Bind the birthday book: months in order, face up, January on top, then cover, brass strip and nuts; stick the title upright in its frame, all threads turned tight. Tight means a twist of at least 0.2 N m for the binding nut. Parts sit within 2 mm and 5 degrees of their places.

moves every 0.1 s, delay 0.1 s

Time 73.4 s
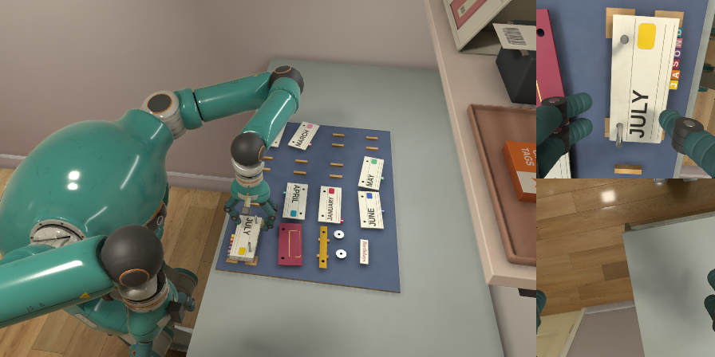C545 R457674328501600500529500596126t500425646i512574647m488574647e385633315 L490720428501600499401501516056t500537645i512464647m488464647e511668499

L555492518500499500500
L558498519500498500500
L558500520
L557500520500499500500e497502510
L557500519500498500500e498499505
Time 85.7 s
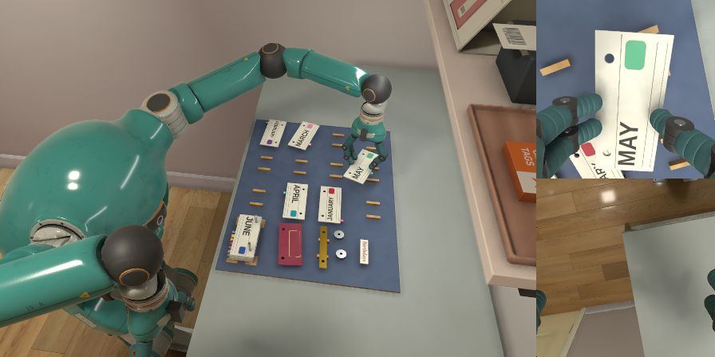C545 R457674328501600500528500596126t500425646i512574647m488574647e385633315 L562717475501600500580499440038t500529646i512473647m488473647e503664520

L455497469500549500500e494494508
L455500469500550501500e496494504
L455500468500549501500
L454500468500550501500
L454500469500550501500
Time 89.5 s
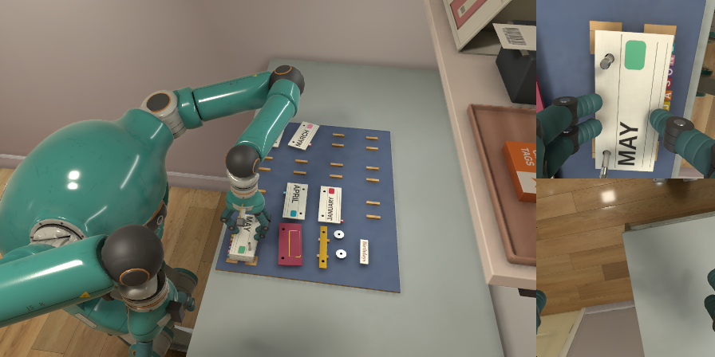C545 R457674328501600500528500596126t500425646i512574647m488574647e385633315 L484727424500600500401500516038t500529646i512473647m488473647e511665494

L501491500t500506500i500493500m500493500
L504485503t500510500i500490500m500490500
L514480514t500511500i500490500m500490500e494488522
L525479527t500506500i500494500m500494500
L535485536m500498500
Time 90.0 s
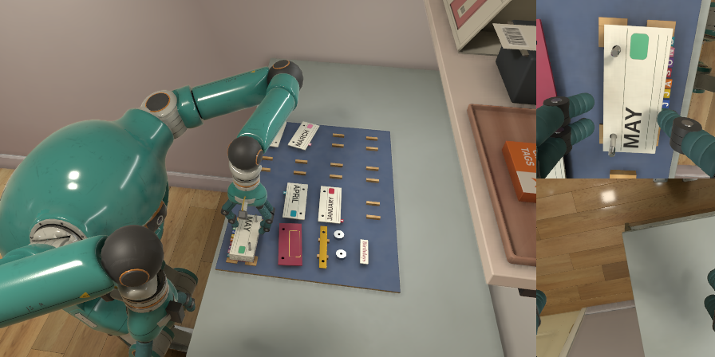C545 R457674328501600500529500596126t500425646i512574647m488574647e385633315 L487720427500600500401500516054t500536646i512465647m488465647e510662499

L540494540500499500500
L542502542
L542506542e483506539
L536515536e485506531
L529523530e489510523
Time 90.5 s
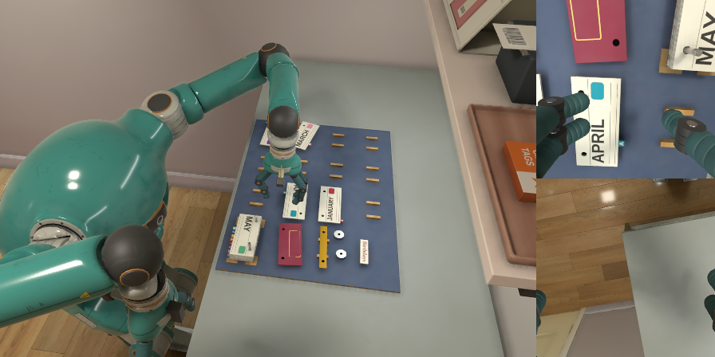C545 R457674328501600500528500596126t500425646i512574647m488574647e385633315 L509718448500600499401500515058t500538646i512463647m488463647e502664522

L518524518e494509514
L508519507
L502511501
hold
hold
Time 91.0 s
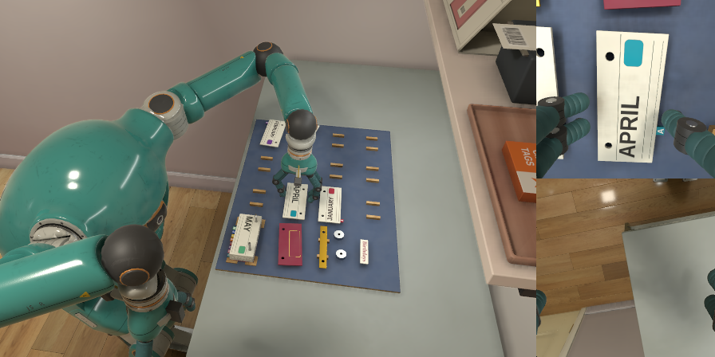C545 R457674328501600500529500596126t500425646i512574647m488574647e385633315 L518728456500600499401500516058t500538646i512463647m488463647e499668529

hold
L500504500t500495500i500505500m500505500
L500508500
L500507500t500495500i500505500m500505500
L500504500t500495500i500505500m500505500
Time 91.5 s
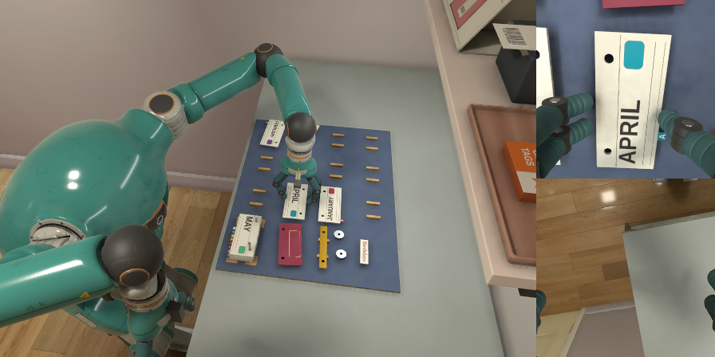C545 R457674328501600500529500596126t500425646i512574647m488574647e385633315 L518730456500600500401500516051t500534646i512467647m488467647e499668529

Lt500495500i500505500m500505500
Lt500495500i500505500m500505500
Lt500495500i500505500m500505500
Lt500495500i500505500m500505500
Lt500495500i500505500m500505500
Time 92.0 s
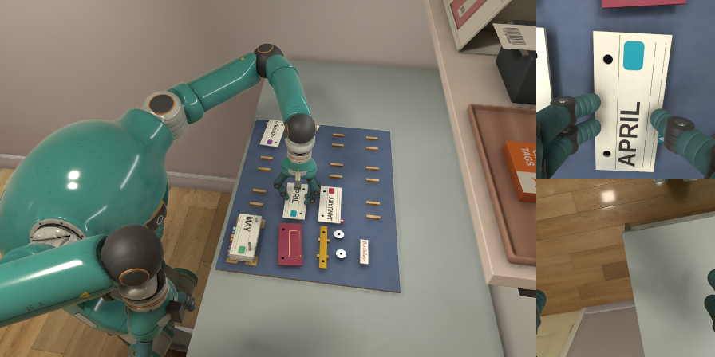C545 R457674328501600500529500596126t500425646i512574647m488574647e385633315 L518730456501600499401501516039t500528646i512472647m488473647e499669529

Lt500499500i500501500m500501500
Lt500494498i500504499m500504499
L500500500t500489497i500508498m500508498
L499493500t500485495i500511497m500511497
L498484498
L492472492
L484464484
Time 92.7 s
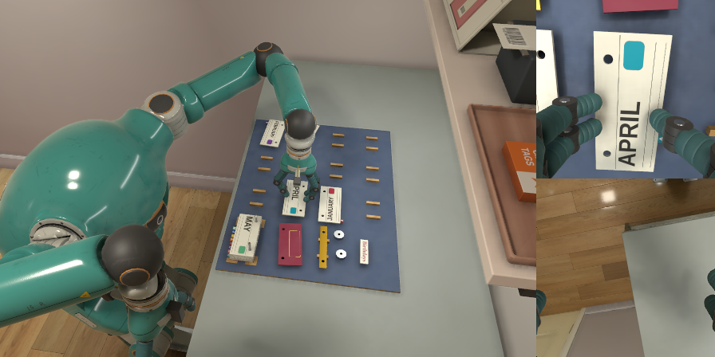C545 R457674328501600500528500596126t500425646i512574647m488574647e385633315 L517726455500600499401501515038t500528646i512473647m488473647e499668529

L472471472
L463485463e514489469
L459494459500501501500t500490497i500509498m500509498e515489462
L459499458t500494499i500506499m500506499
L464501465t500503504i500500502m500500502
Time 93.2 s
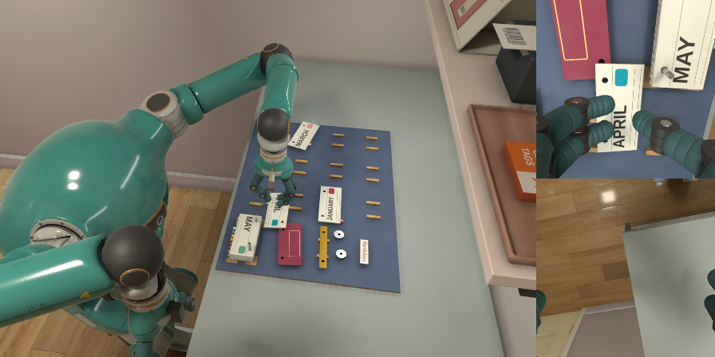C545 R457674328501600500529500596126t500425646i512574647m488574647e385633315 L499715438500600500401500516012t500513641i512484644m488484644e505661515

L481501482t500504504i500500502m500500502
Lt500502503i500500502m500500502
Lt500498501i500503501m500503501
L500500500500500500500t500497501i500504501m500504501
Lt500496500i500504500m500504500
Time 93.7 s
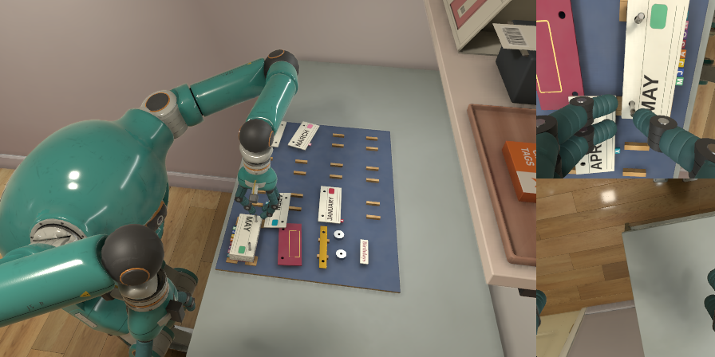C545 R457674328501600500528500596126t500425646i512574647m488574647e385633315 L492715432500600499401500516011t500514645i512486647m488486647e508660505

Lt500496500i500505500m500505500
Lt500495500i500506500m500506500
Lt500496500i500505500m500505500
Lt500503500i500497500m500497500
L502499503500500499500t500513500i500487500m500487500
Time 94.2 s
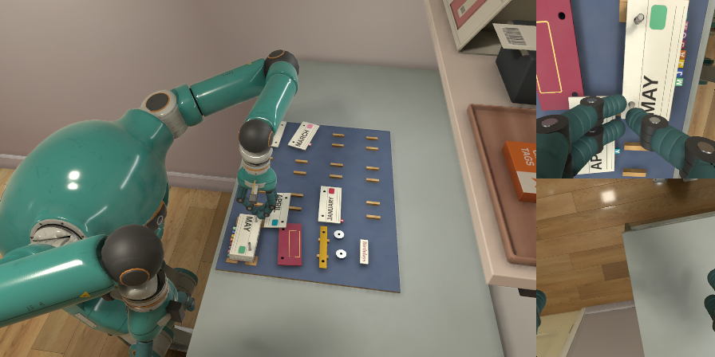C545 R457674328501600500528500596126t500425646i512574647m488574647e385633315 L492715431500600500401500516000t500509645i512492647m488493647e508660504

L504499506499500498500t500521500i500480500m500480500
L505499507499500498500t500525500i500475500m500475500
L505498508499500498500i500480500m500480500
L508498512499500498500
L513499518499500497500t500504500
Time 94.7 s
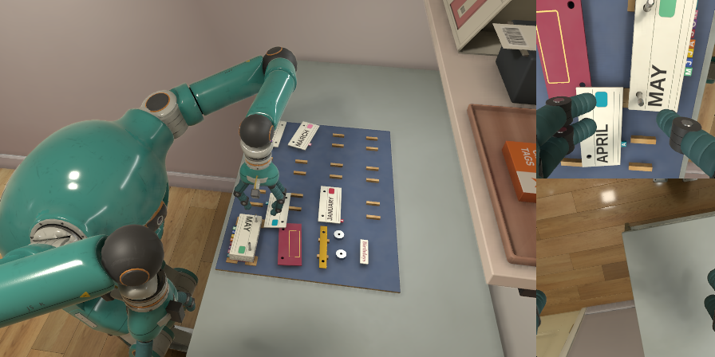C545 R457674328501600500528500596126t500425646i512574647m488574647e385633315 L494715434503600498401503516049t500534646i512468647m488468647e507660508

L515500522498499497500
L515500522498499497500
L512507518499500497500
L509515513499500497500
L508520511499500497500
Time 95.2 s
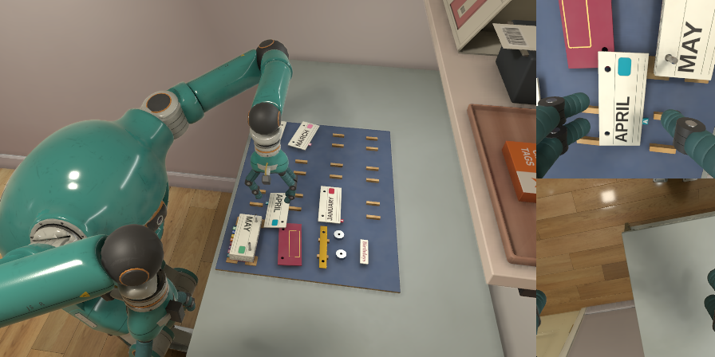C545 R457674328501600500528500596126t500425646i512574647m488574647e385633315 L502717445509599495402509516058t500538646i512463647m488463647e502662522

L508520511499500497500e493504514
L505517507499500498500e495503510
L502512503499500498500
L500510500
L500508500
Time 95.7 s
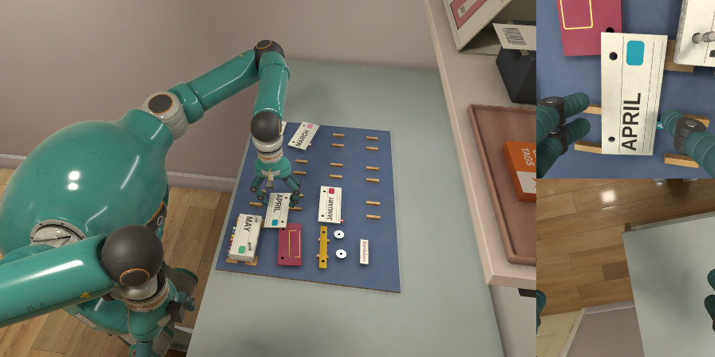C545 R457674328501600500529500596126t500425646i512574647m488574647e385633315 L504725449513599493402514515058t500538646i512463647m488463647e500665527

L500506500
hold
hold
hold
L500505500t500495500i500505500m500505500
L500509500499499500500
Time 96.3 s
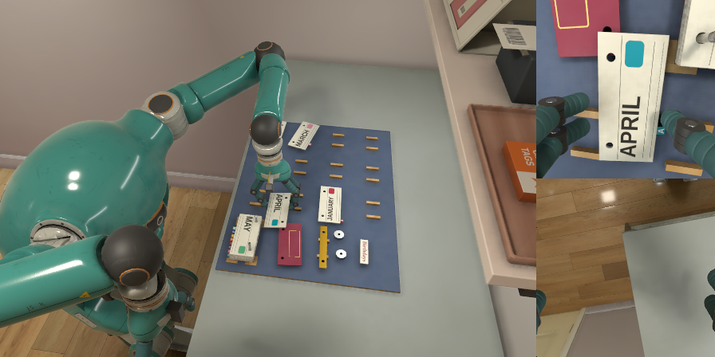C545 R457674328501600500528500596126t500425646i512574647m488574647e385633315 L504727449513599493402514515058t500538646i512463647m488463647e500666527

L500508500t500495500i500505500m500505500
L500505500t500495500i500505500m500505500
Lt500495500i500505500m500505500
Lt500495500i500506500m500506500
Lt500495500i500506500m500506500
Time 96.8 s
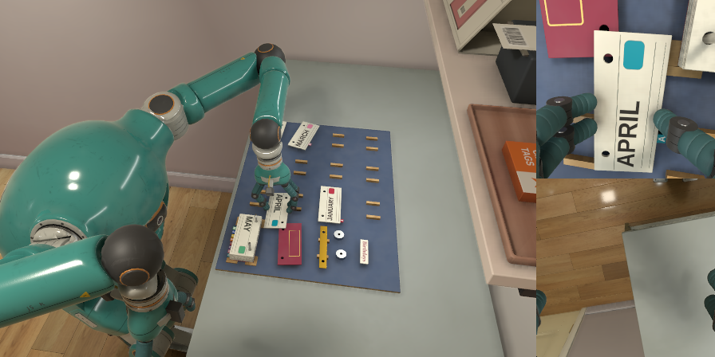C545 R457674328501600500528500596126t500425646i512574647m488574647e385633315 L504731448513599492402514514046t500531646i512469647m488469647e500668528

Lt500495500i500506500m500506500
Lt500499500i500501500m500501500
Lt500494498i500505498m500505498
Lt500489496i500509497m500509497
L500499500t500485496i500511497m500511497
